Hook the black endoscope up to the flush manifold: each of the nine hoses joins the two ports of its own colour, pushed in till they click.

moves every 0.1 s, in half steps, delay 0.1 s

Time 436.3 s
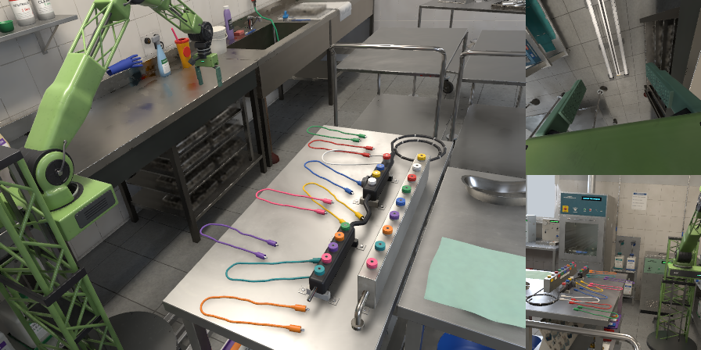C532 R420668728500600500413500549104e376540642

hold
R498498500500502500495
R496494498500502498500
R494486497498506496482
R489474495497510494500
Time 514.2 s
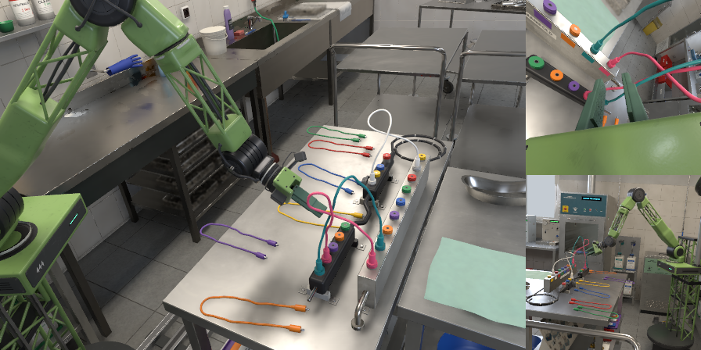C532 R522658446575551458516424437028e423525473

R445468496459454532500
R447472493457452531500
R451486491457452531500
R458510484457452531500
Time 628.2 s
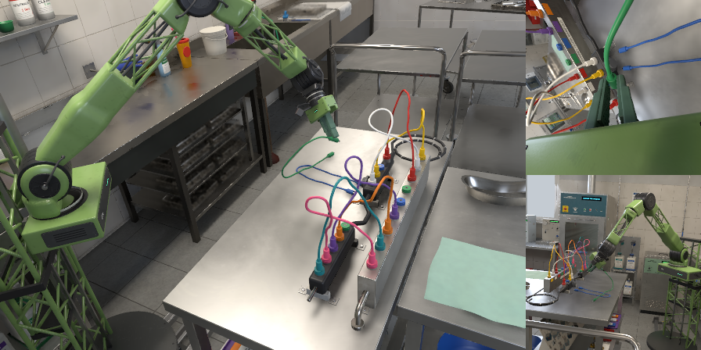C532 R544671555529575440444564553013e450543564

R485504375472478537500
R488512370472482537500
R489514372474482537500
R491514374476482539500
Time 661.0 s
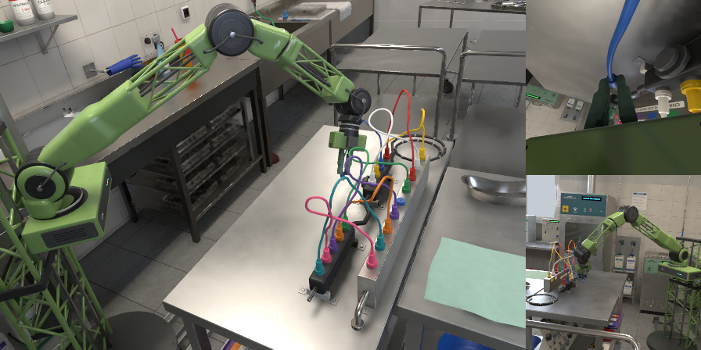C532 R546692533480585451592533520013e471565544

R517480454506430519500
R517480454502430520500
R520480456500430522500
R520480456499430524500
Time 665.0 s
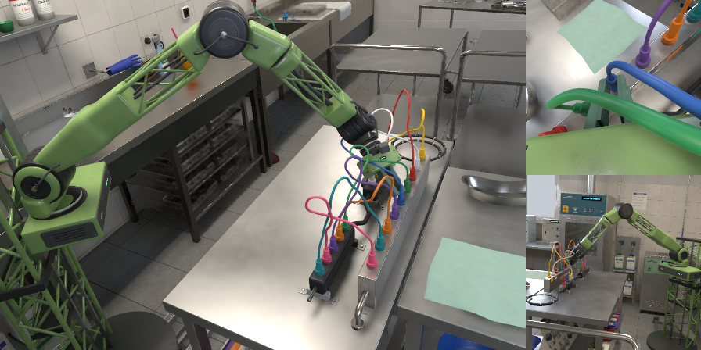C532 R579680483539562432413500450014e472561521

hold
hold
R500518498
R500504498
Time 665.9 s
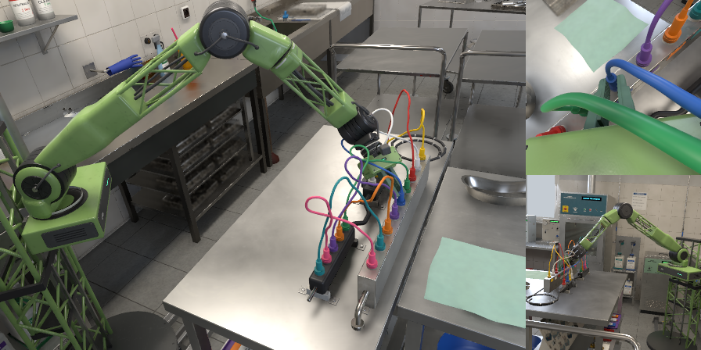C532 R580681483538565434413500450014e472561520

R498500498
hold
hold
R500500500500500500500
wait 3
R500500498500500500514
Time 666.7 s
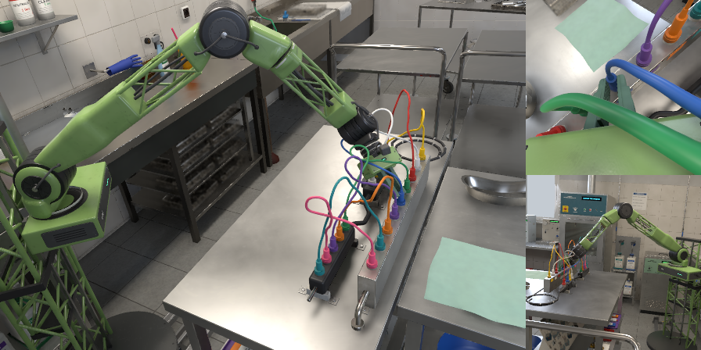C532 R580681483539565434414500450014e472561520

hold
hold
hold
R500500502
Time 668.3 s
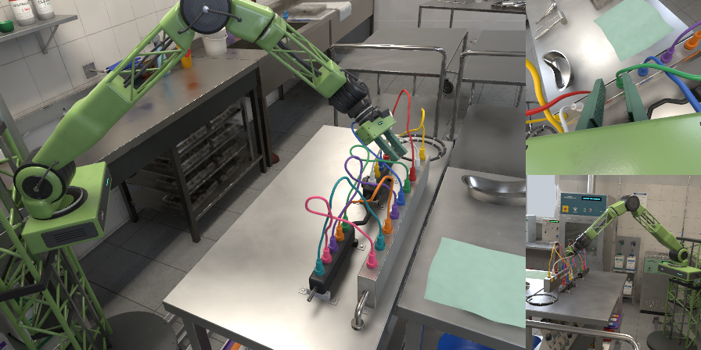C532 R585660503555565447428505431028e462546526

R507490509
hold
hold
hold
hold
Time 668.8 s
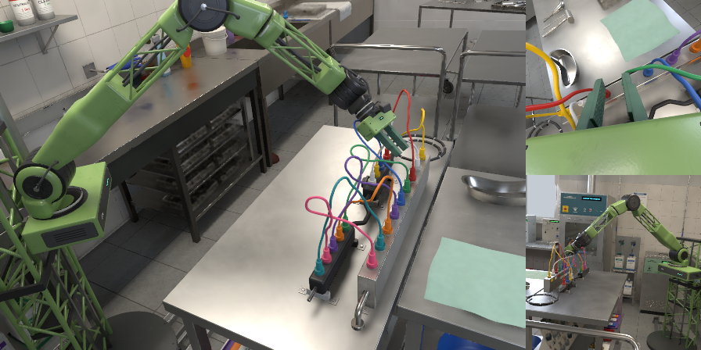C532 R586658505557564449430505429028e461545527

hold
R500502502
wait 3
R498492500
R494482503
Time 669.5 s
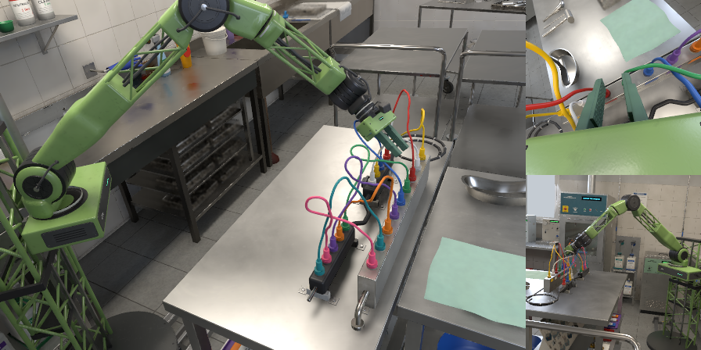C532 R586658505557565449430505429028e461545527

R491462507
R485448510500500500503
R475432515
R466420522500500500507
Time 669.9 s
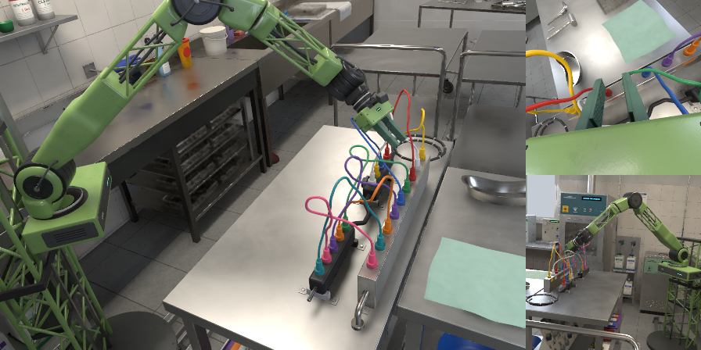C532 R584650506557564449430506429031e457540527

R447408534
R422388544501502508508
R490490501500500498500 B500500500
R498476504
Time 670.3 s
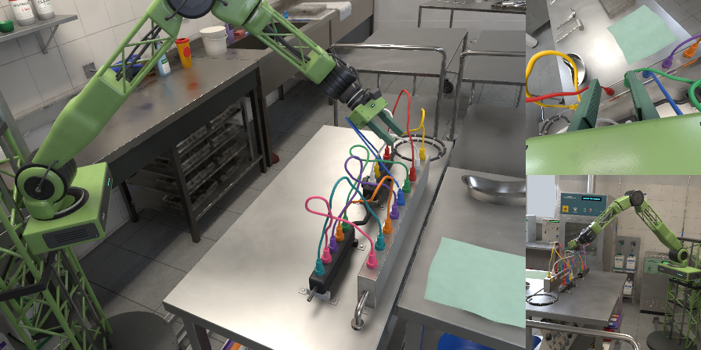C532 R583647507563560450433510427044e453536528

hold
hold
R484488502501504512492
R484488504
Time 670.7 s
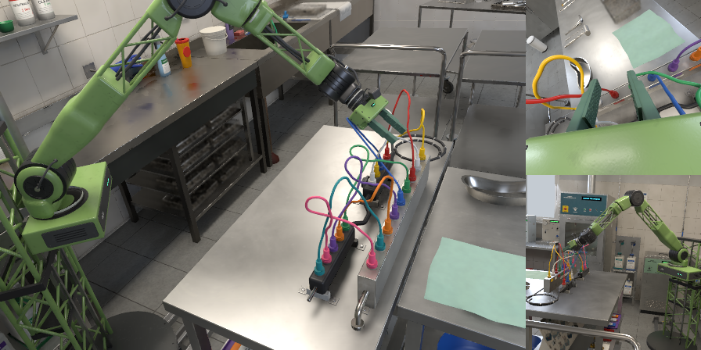C532 R584646507566557451434513426044e454536528

R486490503
R486492501
R488492501
hold
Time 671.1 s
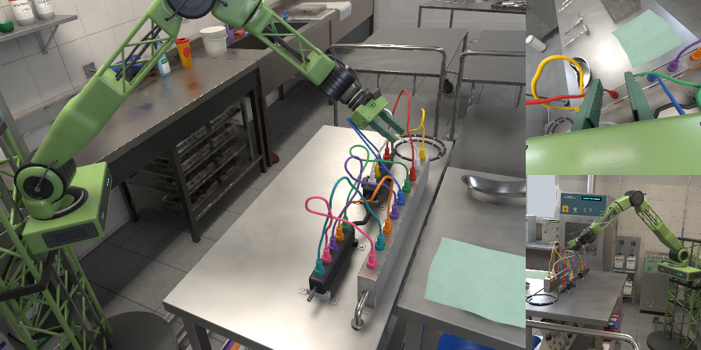C532 R584646507566557451434513426036e454536528

R488494503
R488494501
R490496501
R492496501
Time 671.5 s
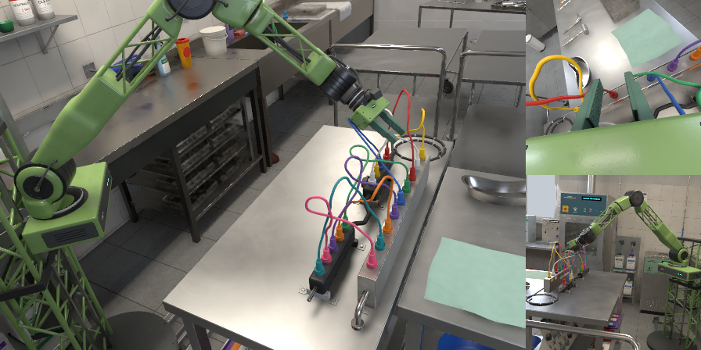C532 R584647507565558450433512427036e454537528

R492496501
hold
R496496500
R502496500
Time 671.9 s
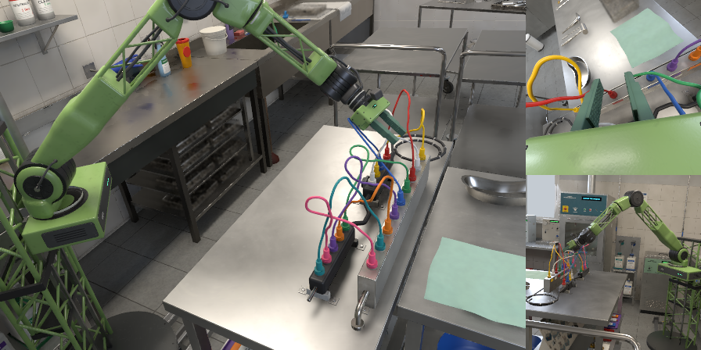C532 R585647507564558450433512427036e455537527

R512498495
R525500489501502506500
R537500486
R541492490
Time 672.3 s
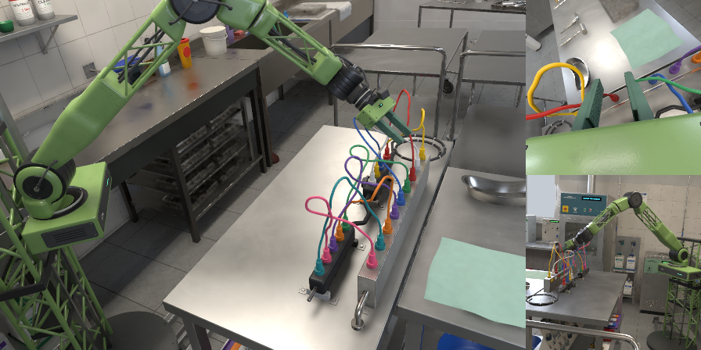C532 R589647505563560450432510427036e457539527

R540482494
R538472496
R532474497
R522482498
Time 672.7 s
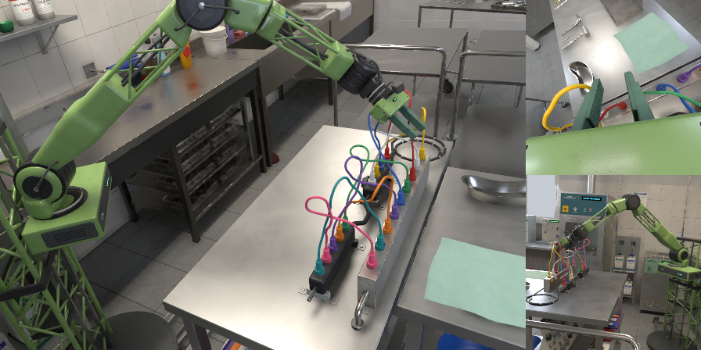C532 R597643504562560450432510428036e460544526

R510490499
R504494500
hold
hold
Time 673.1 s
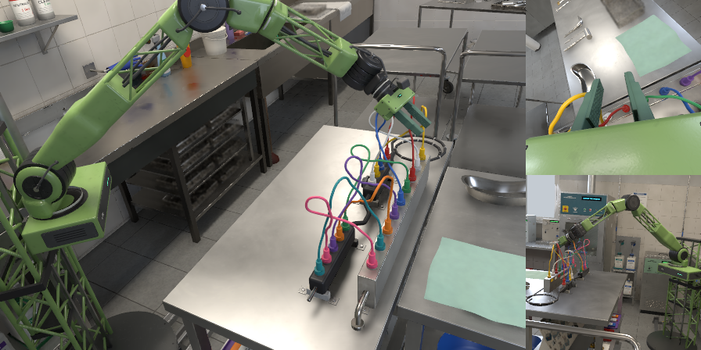C532 R600641504562560450432510428036e461545525

R500492500
R500482500
R500468498
R500454498
R498438500
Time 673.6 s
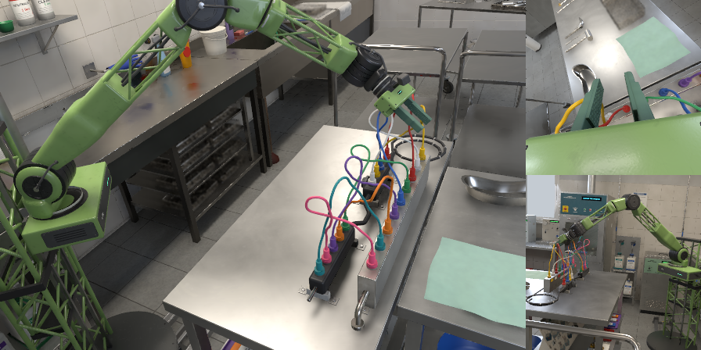C532 R600637503562560450432510428036e460543525

R496428502
R487428509
R473436515
R455440527
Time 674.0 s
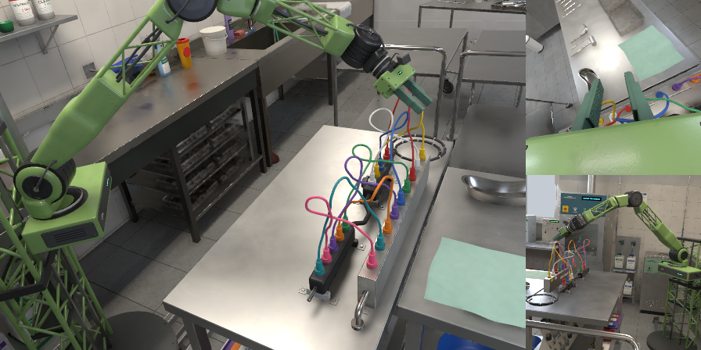C532 R598623504562560450432510428036e455537525

R437446537
R426452544500500502500
R422456544
R428462540
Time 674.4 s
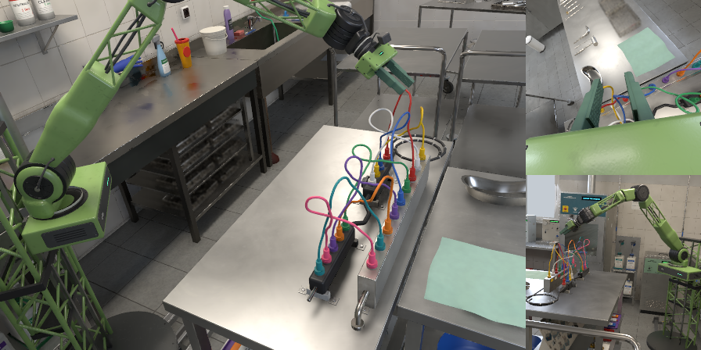C532 R586611512562560450432510427036e443524528

R439468535500500500500
R458478522
R475488515
R491496507
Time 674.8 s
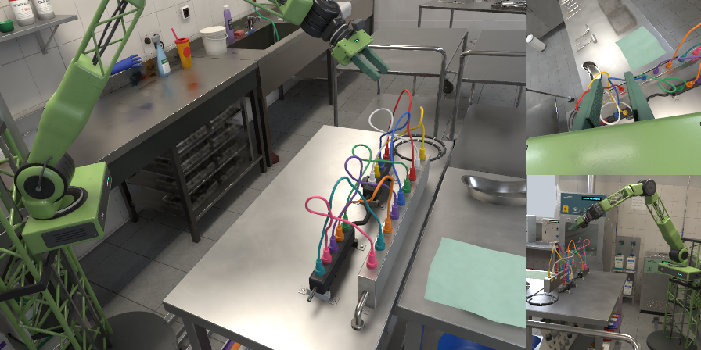C532 R573604519562560450432510427036e432515532

hold
hold
hold
hold
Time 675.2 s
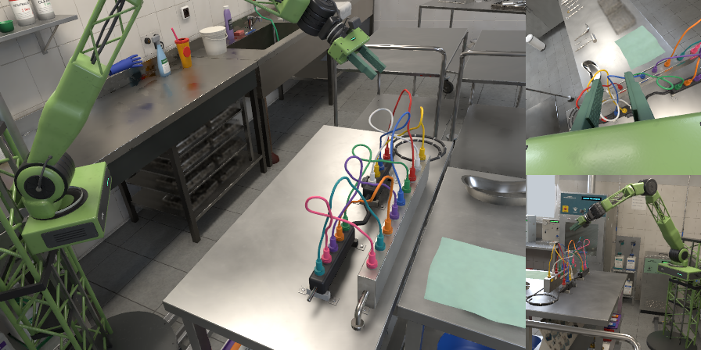C532 R571603520562560450432510427036e430514532

hold
hold
hold
hold
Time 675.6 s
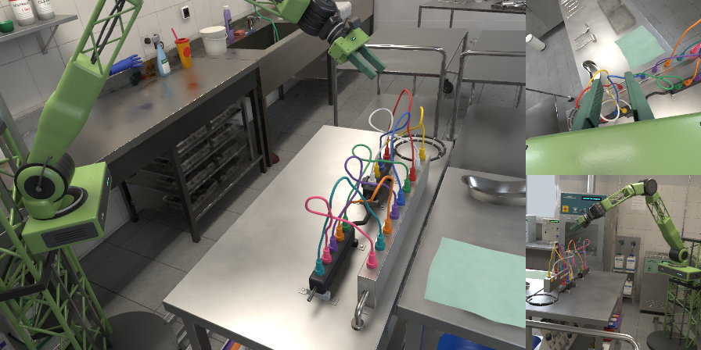C532 R571603520562561450432509427036e431514532

hold
hold
hold
hold
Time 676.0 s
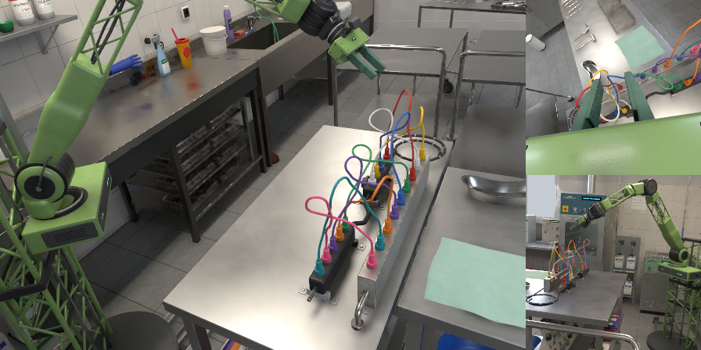C532 R571603520562561450432509427036e431514532

done
